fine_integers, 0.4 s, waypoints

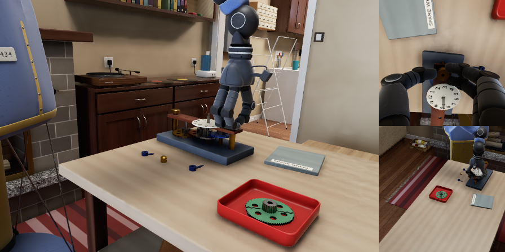R 846 -79 86, 0 0 -100, -52 -86 0, 16, tips 0 -21 158, 15 15 160, -15 19 160. Camera 845 -822 278, -15 95 -26, 98 17 4
84606,-7883,8580,-30238,8436,-58,1587,0,-2098,15791,1517,1538,15956,-1517,1939,16016

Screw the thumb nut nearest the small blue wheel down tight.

84702,-7878,8612,-24324,19823,-16,118,0,-1566,15491,1517,987,15735,-1517,1164,15708
